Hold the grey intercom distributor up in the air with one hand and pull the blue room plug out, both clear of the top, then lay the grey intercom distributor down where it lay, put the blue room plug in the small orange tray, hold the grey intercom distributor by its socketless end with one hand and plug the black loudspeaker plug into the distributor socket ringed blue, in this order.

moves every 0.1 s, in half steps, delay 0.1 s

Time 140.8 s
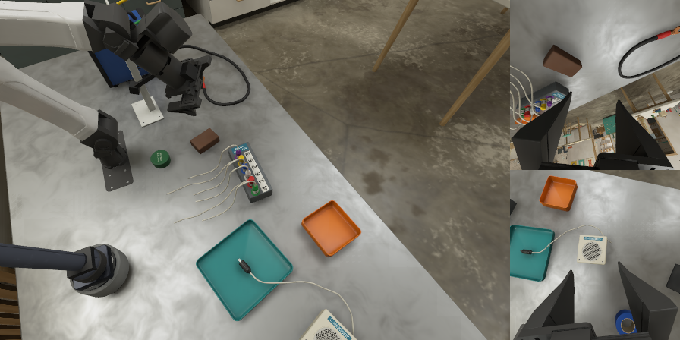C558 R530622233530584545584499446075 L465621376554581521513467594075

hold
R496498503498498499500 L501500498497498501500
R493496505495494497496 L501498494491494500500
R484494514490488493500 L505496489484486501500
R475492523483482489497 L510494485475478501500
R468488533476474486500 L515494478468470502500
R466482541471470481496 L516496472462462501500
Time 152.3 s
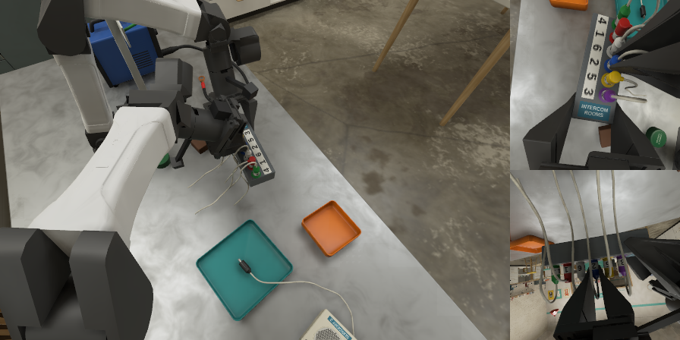C558 R496617337574558534464493593012 L493626350518589459410498456060

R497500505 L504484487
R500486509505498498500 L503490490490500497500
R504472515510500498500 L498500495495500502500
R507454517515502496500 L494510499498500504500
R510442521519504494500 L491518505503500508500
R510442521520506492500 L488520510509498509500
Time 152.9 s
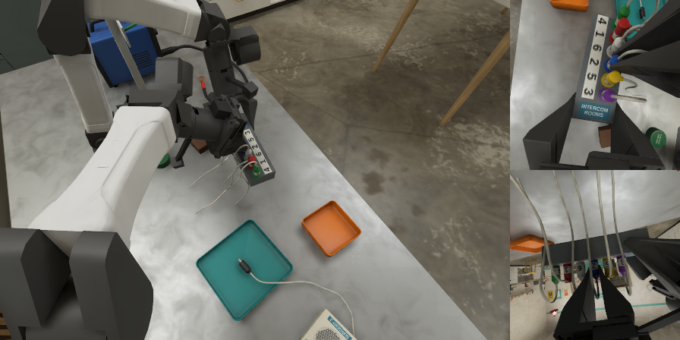C558 R496616337574558534463493593012 L493626349518589458410497456060

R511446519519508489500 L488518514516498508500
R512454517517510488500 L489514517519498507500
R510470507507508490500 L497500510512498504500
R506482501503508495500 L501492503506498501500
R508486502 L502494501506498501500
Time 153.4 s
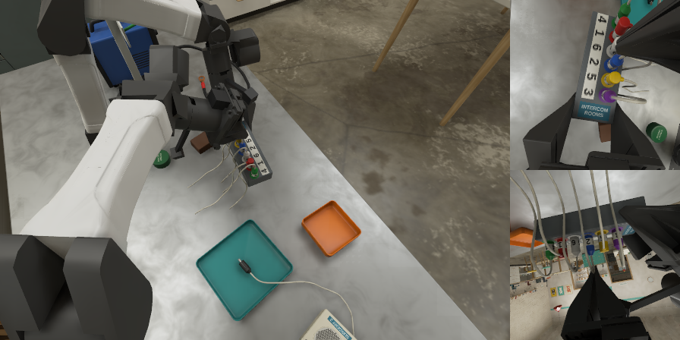C558 R497610339577553536465488593001 L491629351515592465410497456060

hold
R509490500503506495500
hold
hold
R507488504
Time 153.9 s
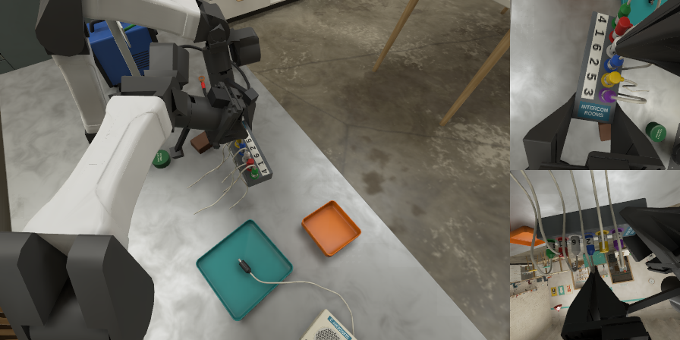C558 R497610339577554534466490593001 L492629351515593466411498455060

R507488504505506494517
hold
hold
R505494503504504497500
R503498504
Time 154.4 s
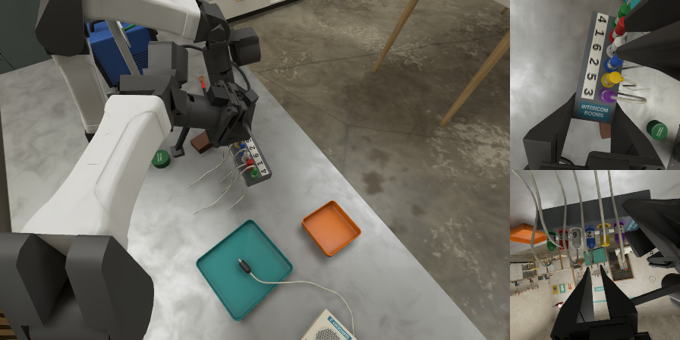C558 R497609339578553534467490594017 L491629352514594469411498455060

R492504503504498504500 L504492493495498497500
R482510500505496509500 L504490493
R472518497507492512500
R465520498510490516500
R466522501514490518500
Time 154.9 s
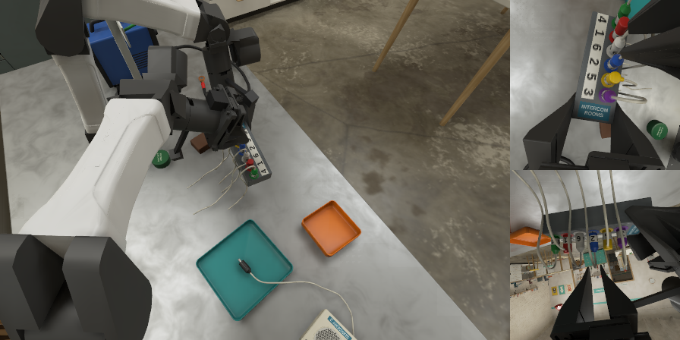C558 R496611338576554535465490593017 L491630353514594469411498455060

R471522506514492516500
R479516510513494513500
R488508512
R494502513510496507500
hold
